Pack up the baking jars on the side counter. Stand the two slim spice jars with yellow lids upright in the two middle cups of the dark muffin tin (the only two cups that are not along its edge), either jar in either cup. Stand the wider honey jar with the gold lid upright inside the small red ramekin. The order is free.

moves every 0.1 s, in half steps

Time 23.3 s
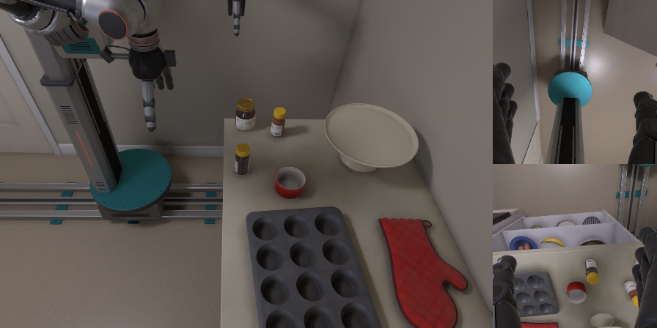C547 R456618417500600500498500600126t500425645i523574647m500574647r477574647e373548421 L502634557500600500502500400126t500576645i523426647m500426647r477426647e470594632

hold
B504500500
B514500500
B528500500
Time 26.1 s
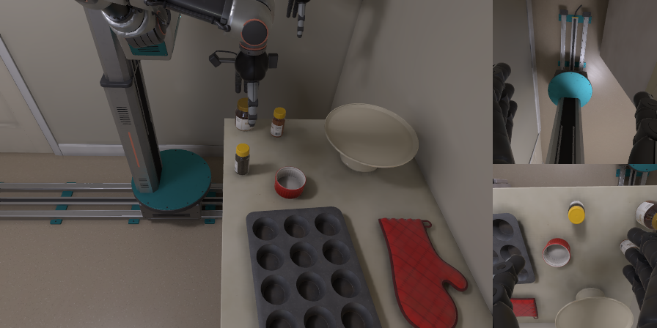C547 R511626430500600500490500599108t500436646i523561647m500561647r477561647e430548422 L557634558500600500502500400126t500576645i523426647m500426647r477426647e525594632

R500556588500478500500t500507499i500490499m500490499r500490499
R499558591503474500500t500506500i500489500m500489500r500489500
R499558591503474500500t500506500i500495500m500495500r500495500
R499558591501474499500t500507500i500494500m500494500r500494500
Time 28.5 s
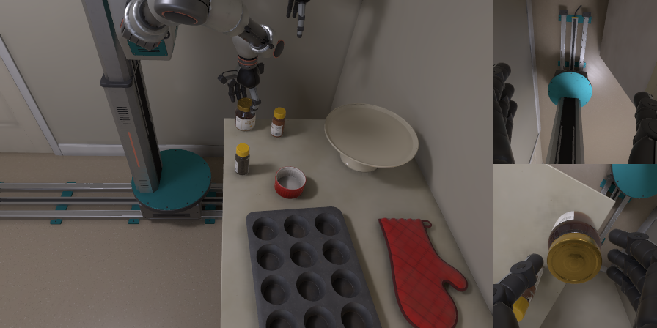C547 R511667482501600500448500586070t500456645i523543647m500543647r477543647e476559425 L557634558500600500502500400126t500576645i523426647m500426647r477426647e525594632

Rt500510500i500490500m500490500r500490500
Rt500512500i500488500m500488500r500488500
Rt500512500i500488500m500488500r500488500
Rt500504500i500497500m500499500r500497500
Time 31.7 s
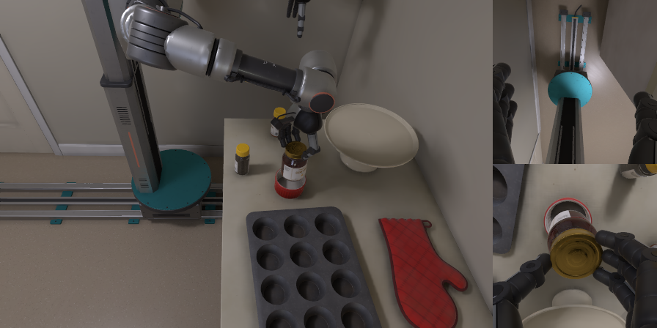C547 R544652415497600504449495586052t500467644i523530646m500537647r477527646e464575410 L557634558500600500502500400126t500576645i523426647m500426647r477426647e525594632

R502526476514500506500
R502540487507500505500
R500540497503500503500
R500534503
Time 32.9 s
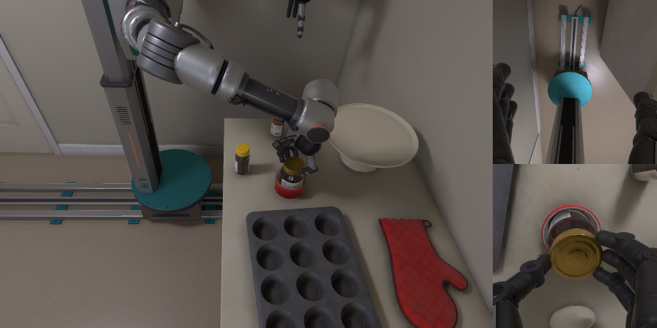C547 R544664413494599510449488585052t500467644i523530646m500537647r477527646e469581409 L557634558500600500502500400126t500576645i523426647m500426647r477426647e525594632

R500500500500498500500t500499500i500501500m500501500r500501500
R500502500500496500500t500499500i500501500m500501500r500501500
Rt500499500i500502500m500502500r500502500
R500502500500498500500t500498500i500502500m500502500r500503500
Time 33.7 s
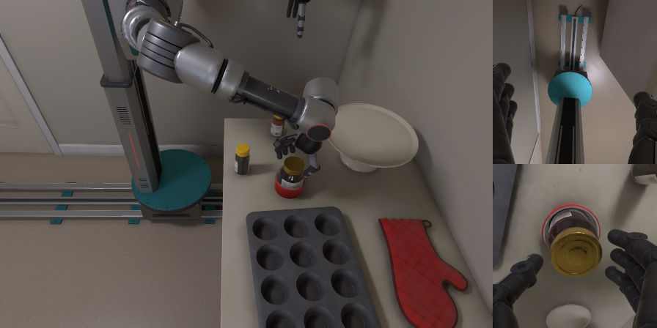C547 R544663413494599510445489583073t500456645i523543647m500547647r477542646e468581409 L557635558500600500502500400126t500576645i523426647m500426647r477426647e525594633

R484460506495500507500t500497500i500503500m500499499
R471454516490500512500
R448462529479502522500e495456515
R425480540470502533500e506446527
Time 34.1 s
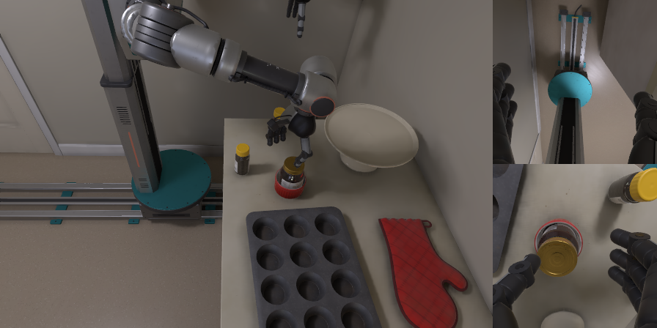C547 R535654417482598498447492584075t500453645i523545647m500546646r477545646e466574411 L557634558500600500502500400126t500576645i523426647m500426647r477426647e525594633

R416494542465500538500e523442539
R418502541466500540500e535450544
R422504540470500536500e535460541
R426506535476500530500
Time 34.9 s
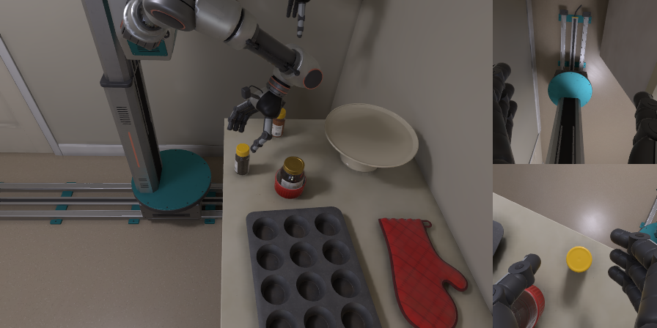C547 R510654428452582470448501586075t500453645i523545647m500546646r477545646e473560423 L557634558500600500502500400126t500576645i523426647m500426647r477426647e525594632

R500502500501500501500
R500500500
R500502500t500503500i500497500m500497500r500497500
R499514501t500505500i500495500m500495500r500494500
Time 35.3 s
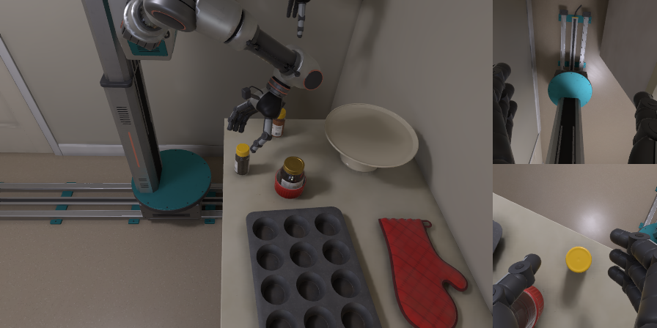C547 R510655429451582470448500586073t500454645i523544647m500545646r477544646e474560423 L557634558500600500502500400126t500576645i523426647m500426647r477426647e525594633

R499530501t500505500m500495500
R500548500t500505500i500495500m500495500r500495500
R500562497t500501500i500499500m500499500r500499500
R499562499501500501500t500507500i500496500m500496500r500496500
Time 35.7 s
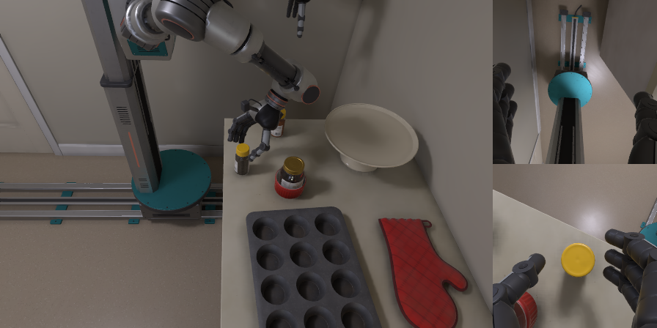C547 R509666428450582470448500586065t500458645i523540647m500540646r477539646e478564422 L557634558500600500502500400126t500576645i523426647m500426647r477426647e525594633

R499552501t500502500i500498500m500498500r500498500
R500540500t500505500i500497500m500497500r500497500
R500530500t500501500i500499500r500500501
R500516500
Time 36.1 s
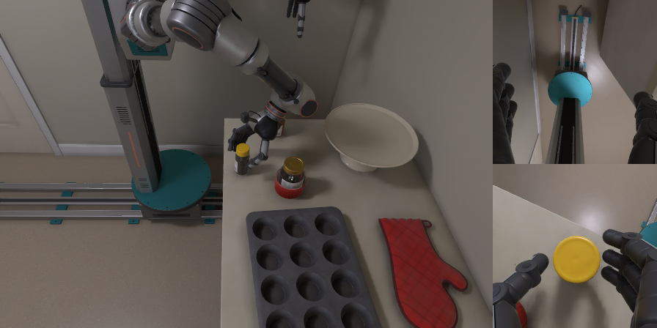C547 R509674429450581471449499586059t500462645i523538647m500538646r477537646e483569422 L557634558500600500502500400126t500576645i523426647m500426647r477426647e525594632

Rt500499500
hold
hold
Rt500506500i500494500m500495500r500494499
Rt500511500i500489500m500489500r500488499
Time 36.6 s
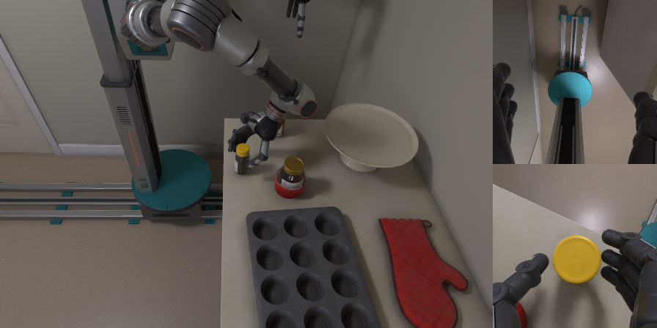C547 R509675428450582471448499586054t500463645i523535647m500535646r477535647e483569422 L557634558500600500502500400126t500576645i523426647m500426647r477426647e525594633

Rt500512500i500488500m500488500r500488500
Rt500512500i500488500m500488500r500488500
Rt500512500i500488500m500502500r500489500
Rt500505498i500498499m500497499r500499499
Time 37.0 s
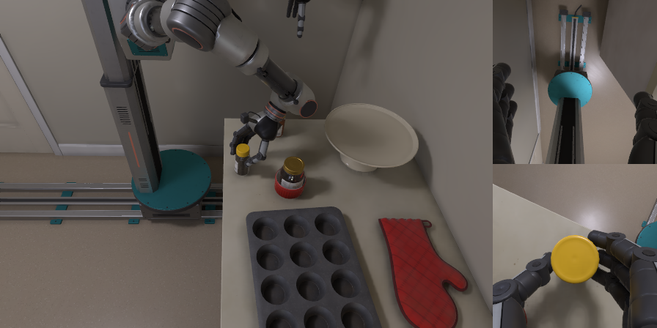C547 R509675428450582471448499586039t500473646i523521647m500530647r477523647e483569422 L557634558500600500502500400126t500576645i523426647m500426647r477426647e525594633

Rt500514495i500496498m500490497r500496498
Rt500522490i500493496m500482495r500490496
R500494500r500489496
R500480500t500523491i500490497m500478494r500485496
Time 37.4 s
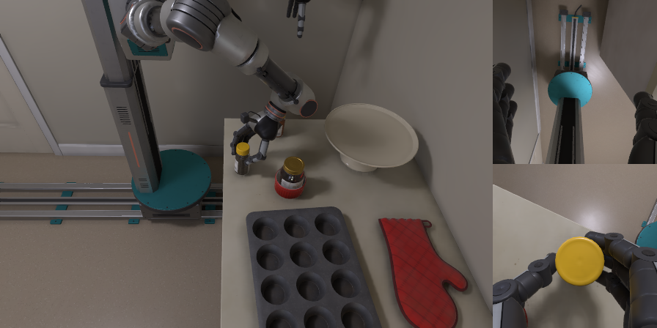C547 R509674428450582471448499586036t500476644i523519645m500530647r477524646e483569422 L557635558500600500502500400126t500576645i523426647m500426647r477426647e525594633

R503464492500498500500i500492498
R511452476500492500500
R520454454500482500500m500478494
R531466428500472500500
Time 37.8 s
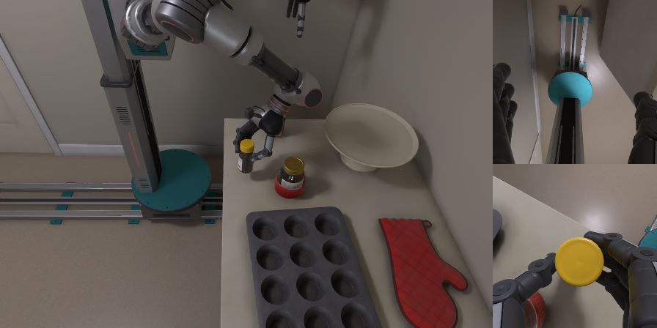C547 R512665423453582468443499582036t500476644i523518645m500529647r477523646e478565422 L557634558500600500502500400126t500576645i523426647m500426647r477426647e525594633

R539478409500466500500
R540488402500460500500
R541492400500454500500
R542492401500450500500
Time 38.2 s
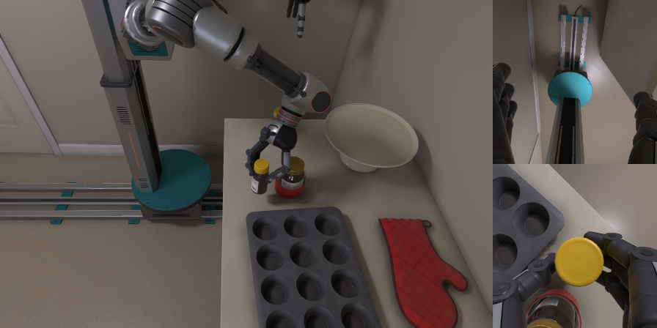C547 R521662402464582456421498562036t500476644i523518645m500529647r477523646e474566419 L557635558500600500502500400126t500576645i523426647m500426647r477426647e525594633

R540494402501448499500
R539496401501446499500
R541494400500446500500
R542494401500446500500
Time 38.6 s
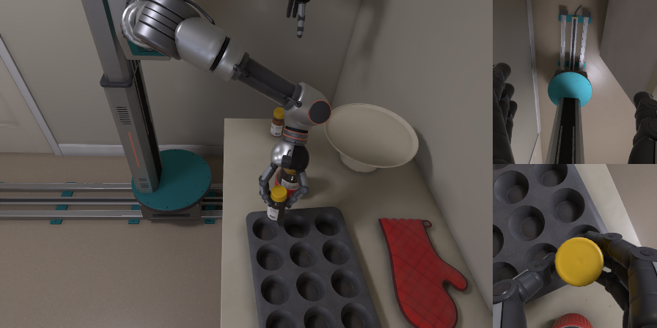C547 R530661380483583447404497527036t500476644i523518645m500529647r477523646e469570414 L557634558500600500502500400126t500576645i523426647m500426647r477426647e525594633

R542494401500446500500
R541496400499448499500
R541496400499452499500
R543496400500456500500
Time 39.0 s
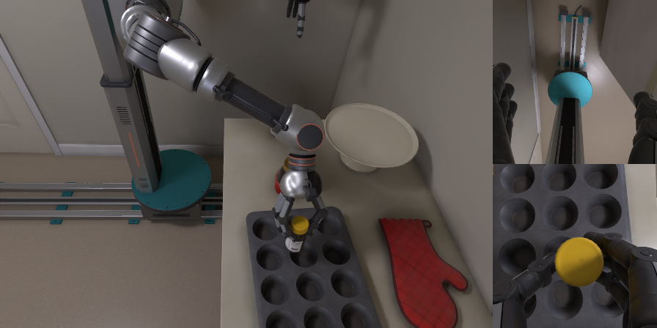C547 R541660355505584446401496485036t500476644i523518645m500529647r477523646e464578409 L557634558500600500502500400126t500576645i523426647m500426647r477426647e525594633

R542496404500462500500
R537498414499470499500
R528502433499478499500
R517510457499488499500
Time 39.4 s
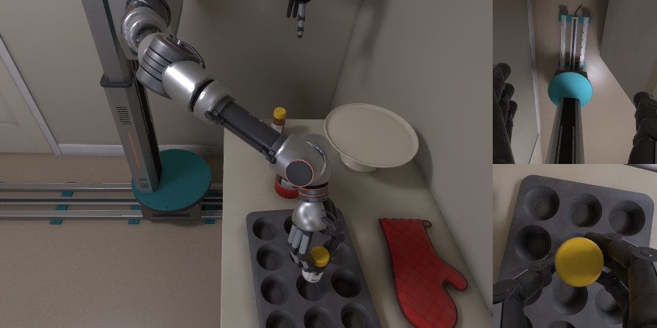C547 R548660338515584448406496466035t500476644i523518645m500529647r477523646e468588407 L557635558500600500502500400126t500576645i523426647m500426647r477426647e525594633

R511510479497494497500
hold
hold
hold
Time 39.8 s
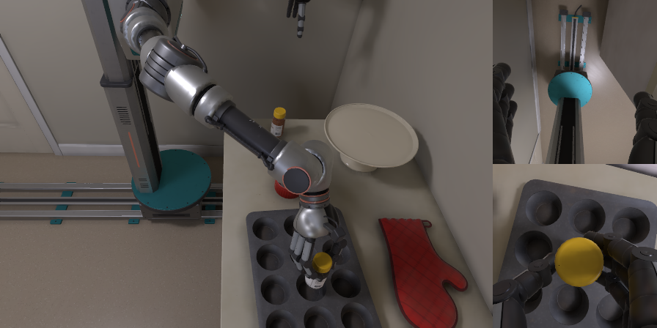C547 R549661337517583448407496464035t500476644i523518645m500529647r477523646e469590407 L557634558500600500502500400126t500576645i523426647m500426647r477426647e525594632

R500500500
R500510500503500500500
R500528497
R499542496503500500500
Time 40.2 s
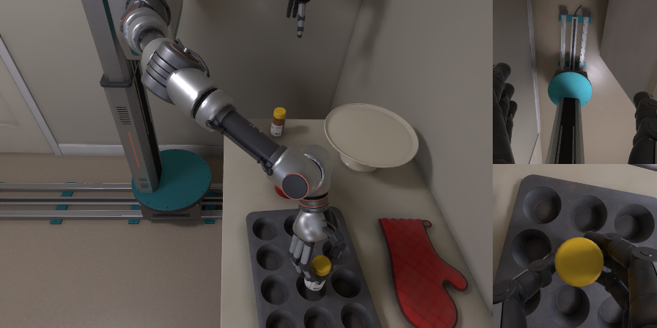C547 R549665336517584449407497464035t500476644i523518645m500529647r477523646e470592407 L557634558500600500502500400126t500576645i523426647m500426647r477426647e525594632

R499548499
R500542500
R501530501
R500518503
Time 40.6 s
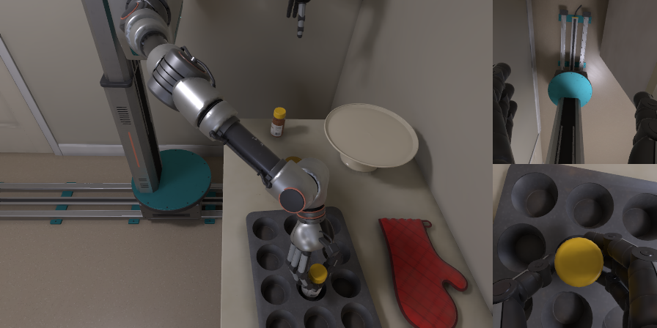C547 R548674336517585449407497464035t500476644i523518645m500529647r477523646e472596407 L557634558500600500502500400126t500576645i523426647m500426647r477426647e525594632

R499506501
Rt500522492i500494499m500477493r500486495
hold
hold
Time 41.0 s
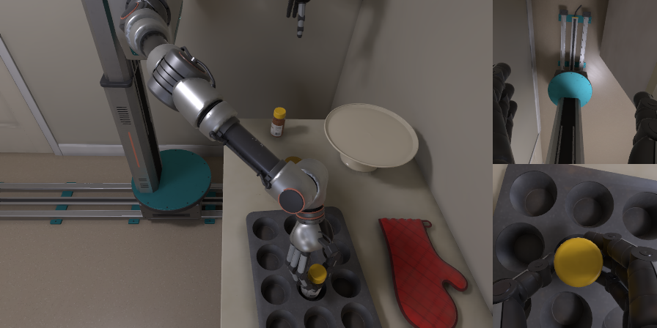C547 R548674336517584449407497464036t500476644i523517645m500529647r477522646e472596407 L557634558500600500502500400126t500576645i523426647m500426647r477426647e525594632

Rt500512496i500497499m500488497r500493498
R500502500501498499500t500501500i500500499m500501500r500500501
Rt500499500i500501500r500501500
R500502500500496500500t500499500i500502500m500502500r500502500
Rt500499499i500502500m500502500r500502499
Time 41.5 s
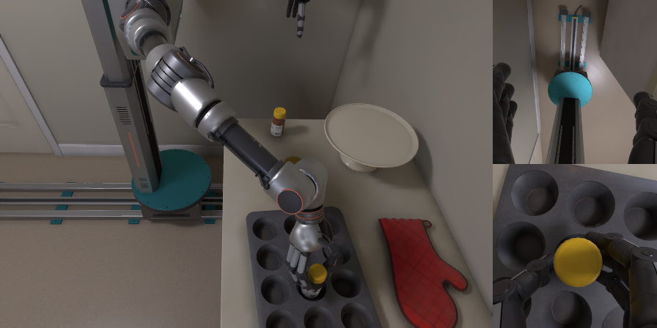C547 R548674336518585450407498462040t500474644i523519645m500531647r477524647e472596407 L557634558500600500502500400126t500576645i523426647m500426647r477426647e525594633

R500498500500498500500t500498500i500503500m500502500r500503500
R500484500t500490500i500514501m500508500r500511500
R500466500t500485501i500521501m500512500r500515500
R499440501i500518501r500513500
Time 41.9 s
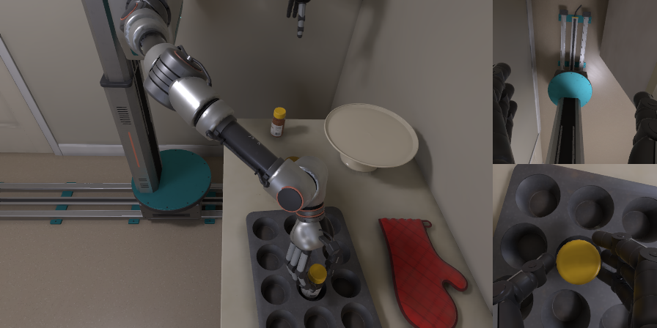C547 R549670336519585450408498462054t500467644i523531646m500538647r477533647e470594406 L557635558500600500502500400126t500576645i523426647m500426647r477426647e525594633

R498420510500498500500m500505500
R495420545500494500500t500495500i500504500m500499500e456460491
R493434583500492500500e437458491
R492460606500488500500e437468491
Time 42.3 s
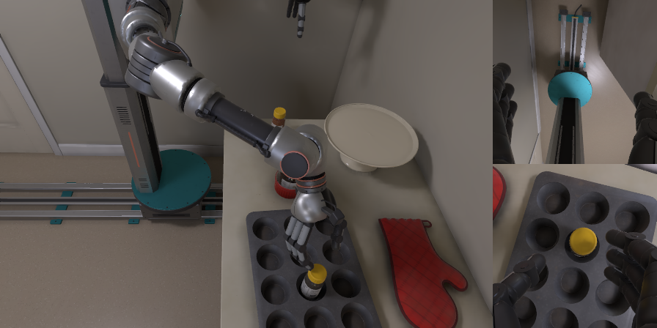C547 R548654346521584451409498458066t500458645i523541646m500542647r477541647e460586405 L557635558500600500502500400126t500576645i523426647m500426647r477426647e525594633

R491482617500486500500
R491498623500484500500
R491504623500482500500
R490504624500482500500
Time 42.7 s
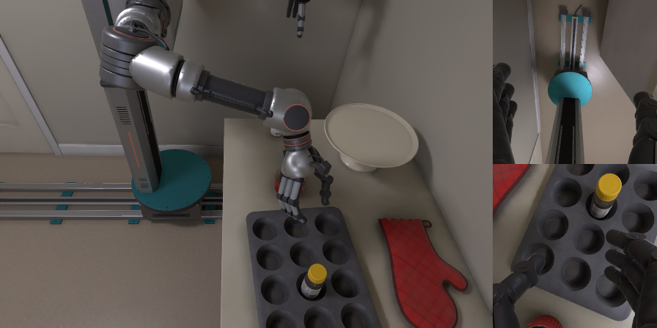C547 R546652372528583452415498447066t500458645i523541646m500541647r477541647e450581404 L557635558500600500502500400126t500576645i523426647m500426647r477426647e525594633

R490504624503480500500
R490506624503478500500
R490506624500478500500
R491506623500480500500
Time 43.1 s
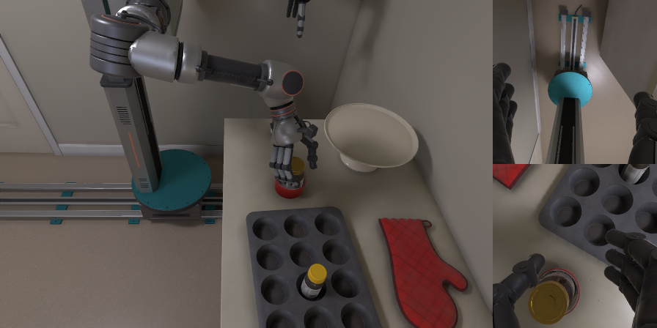C547 R544652396535583456423499436066t500458645i523541646m500541647r477541647e447576405 L557634558500600500502500400126t500576645i523426647m500426647r477426647e525594633

R491506623503480500500
R490506624503478500500
R490506624501478499500
R491504623501480499500
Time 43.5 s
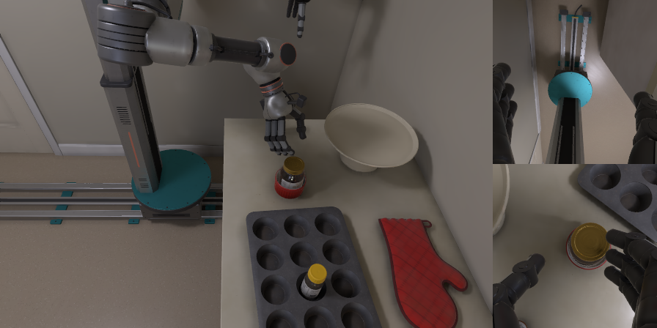C547 R542653426543582463435499424066t500458645i523541646m500541647r477541647e452571408 L557634558500600500502500400126t500576645i523426647m500426647r477426647e525594632

R492506624503482500500
R491506626503482500500e566454545
R491506623501484499500e574452554
R491506620500486500500
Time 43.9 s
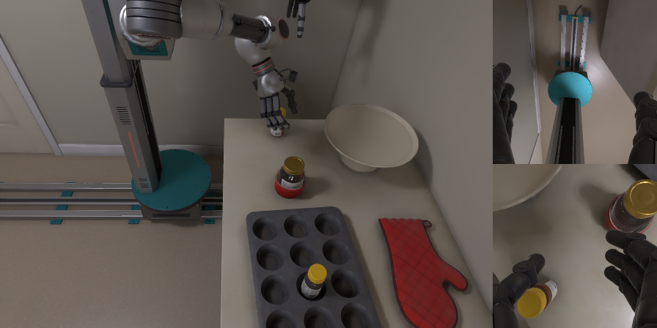C547 R540653452548582468445500416066t500458645i523541646m500541647r477541647e466562417 L557634558500600500502500400126t500576645i523426647m500426647r477426647e525594632

R492506609501488501500
R493506583503492500500
R495504556503494500500e537498525
R499504528e518508505
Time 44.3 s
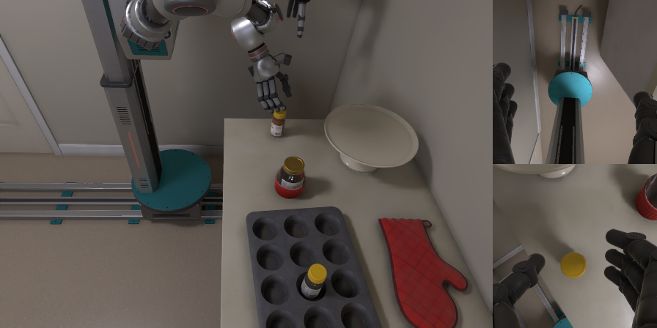C547 R538654471551581471451500413066t500458645i523541646m500541647r477541647e479557428 L557635558500600500502500400126t500576645i523426647m500426647r477426647e525594632

hold
hold
hold
R500514503t500503500i500497500m500497500r500497500
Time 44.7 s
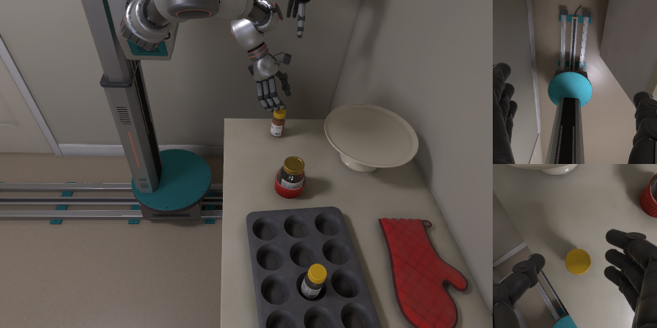C547 R538654472550582472451500413066t500458645i523541646m500541647r477541647e480558428 L557634558500600500502500400126t500576645i523426647m500426647r477426647e525594632

R498530504i500498500m500499500r500498500e523526495
R498550504t500510499i500495500m500495499r500495500e534546490
R500564500501500501500t500502500i500499500m500499500r500499500e541544500
R500562500t500508499i500495500m500495500r500495500e539534507
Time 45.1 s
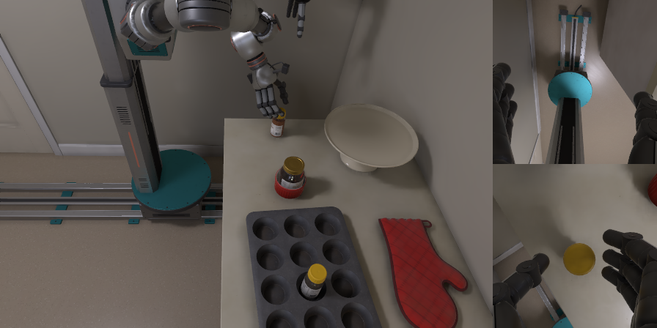C547 R538665473550582472451500413057t500463645i523537646m500538646r477537647e487565428 L557634558500600500502500400126t500576645i523426647m500426647r477426647e525594633

R499552501t500498500i500500501m500499500r500501500e534526510
R499540501i500501500r500501500e527524508
R499530501i500502500m500501500
R500516500
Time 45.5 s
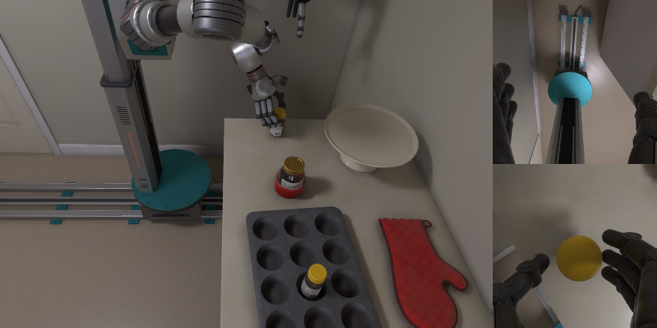C547 R538674473550582473451500413056t500462644i523537647m500537647r477537647e493570429 L557634558500600500502500400126t500576645i523426647m500426647r477426647e525594633

hold
R500500500
hold
Rt500503500i500497500m500497500r500497500
Rt500508500i500492500m500492500r500492500
Rt500512500i500488500m500488500r500488500
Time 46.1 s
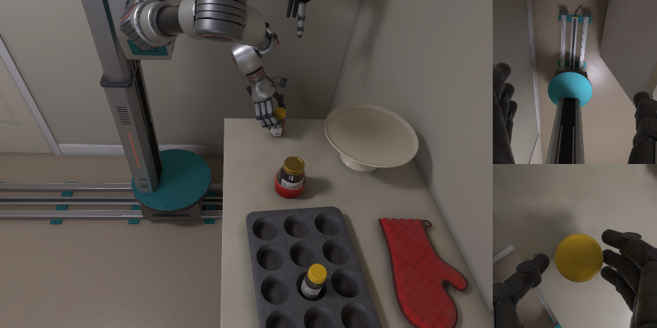C547 R538675473550582473451501413053t500464645i523535647m500534647r477535647e493570429 L557634558500600500502500400126t500576645i523426647m500426647r477426647e525594633

Rt500512500i500488500m500488500r500488500
Rt500511500i500488500m500501500r500488500
Rt500502500i500500499m500499500r500500499
Rt500507498i500498499m500492498r500498499
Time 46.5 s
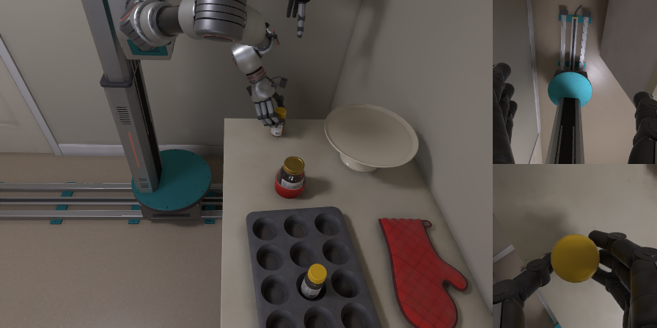C547 R538675473550582473451501413040t500473645i523523647m500531647r477524647e493570429 L557634558500600500502500400126t500576645i523426647m500426647r477426647e525594633

Rt500515494i500495497m500484496r500493497
R500498500m500486496r500493498
R500486500t500517494i500492498m500483496r500491498
R500468500m500482495
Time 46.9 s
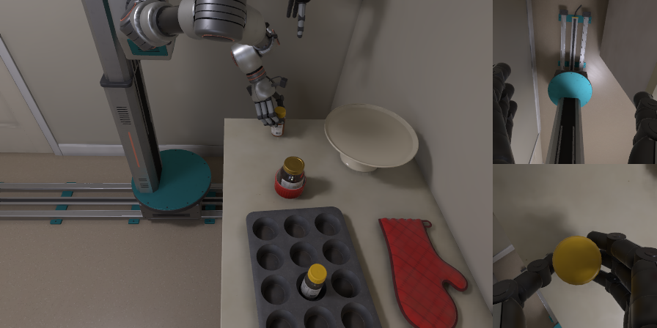C547 R538674473550582473451501413036t500475644i523521645m500529647r477522645e493570429 L557635558500600500502500400126t500576645i523426647m500426647r477426647e525594633

R499446501499502501500t500517494m500481495
R500424500499504501500t500519493i500494499r500492498
R502406493500508500500t500522492i500493498m500480494r500490497
R502398482500512500500t500524491i500491498m500479494r500489497
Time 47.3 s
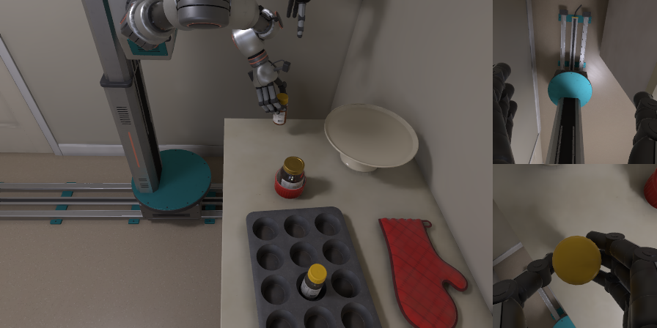C547 R538658472549582471449500414036t500475644i523520645m500529647r477522646e483562427 L557635558500600500502500400126t500576645i523426647m500426647r477426647e525594633

R503408453500514500500
R506430421499514501500t500523491m500478494e417514446
R508458400499516501500e424540439
R508480389499518501500e433550445
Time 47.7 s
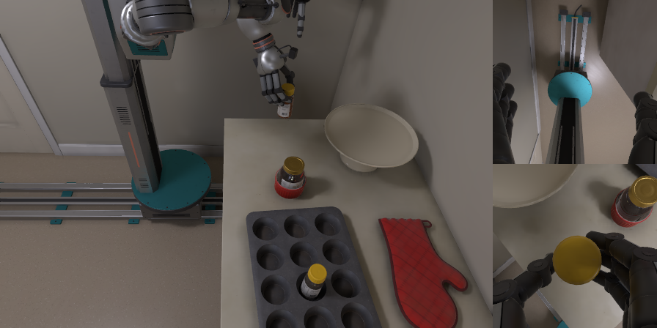C547 R539642457544583466440500420036t500475644i523520645m500529647r477522646e466564416 L557634558500600500502500400126t500576645i523426647m500426647r477426647e525594633

R509494386497518500500
R510500387497518500500
R509502386497520500500
R509502386499520501500
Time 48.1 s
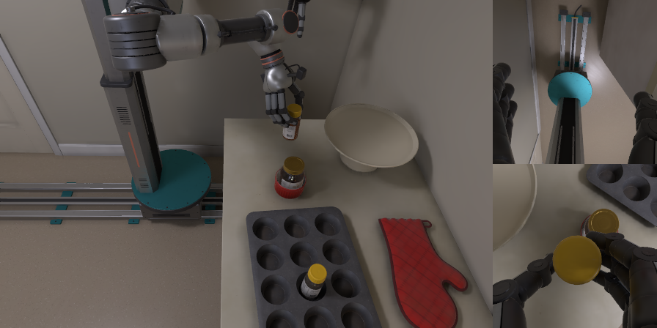C547 R541642432539583460429499429036t500475644i523520645m500529647r477522646e453576406 L557634558500600500502500400126t500576645i523426647m500426647r477426647e525594633

R509502383499520501500
R509504383497522500500e478544482
R509504386496522501500e485536487
R509502386497520503500
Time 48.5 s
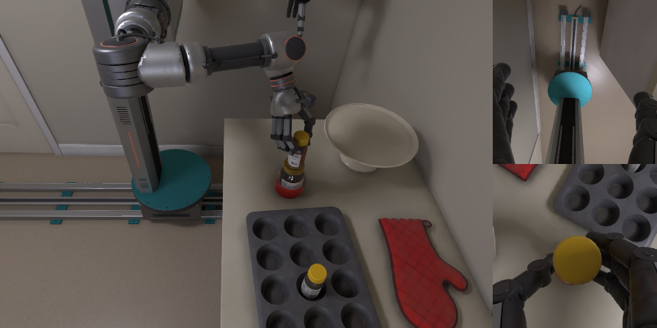C547 R543643407531584455420498441036t500475644i523520645m500529647r477522646e448586402 L557634558500600500502500400126t500576645i523426647m500426647r477426647e525594633

R509500386497520500500
R507502384497518500500
R509502383497518500500
R509508383496518501500
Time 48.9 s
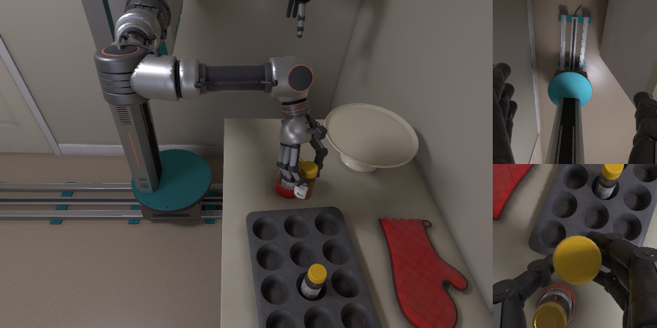C547 R545643382524584452412497452036t500475644i523520645m500529647r477522646e448589402 L557634558500600500502500400126t500576645i523426647m500426647r477426647e525594633

R508520389496516501500
R508534397497514500500
R507554420497512500500
R506566445497508500500
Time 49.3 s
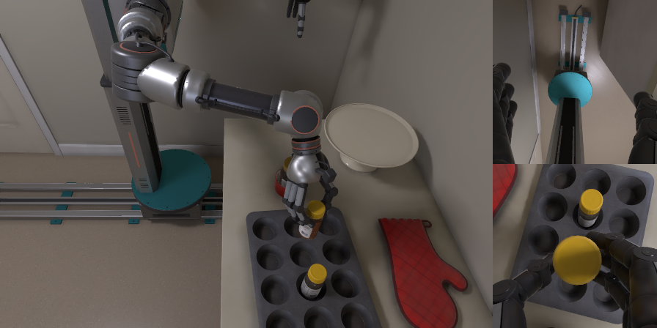C547 R546651360518584449408496462036t500475644i523520645m500529647r477522646e455588403 L557634558500600500502500400126t500576645i523426647m500426647r477426647e525594633

R503558470497504500500
R500542489497502500500
R500522500
hold
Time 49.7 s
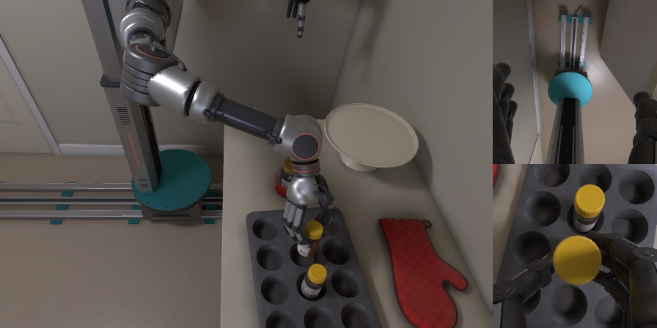C547 R547661356516584448407496464036t500475644i523520645m500529647r477522646e459590403 L557634558500600500502500400126t500576645i523426647m500426647r477426647e525594632

hold
hold
R500518500502502496500
R500538500502502493500
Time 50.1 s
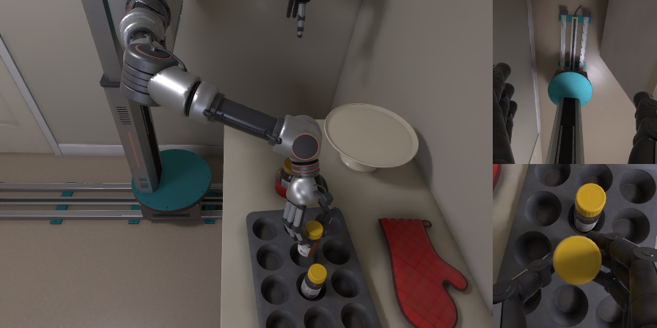C547 R547662356517584448407497464036t500475644i523520645m500529647r477522646e459591403 L557634558500600500502500400126t500576645i523426647m500426647r477426647e525594632

R499548499
R500546500
R499534501
R499522501
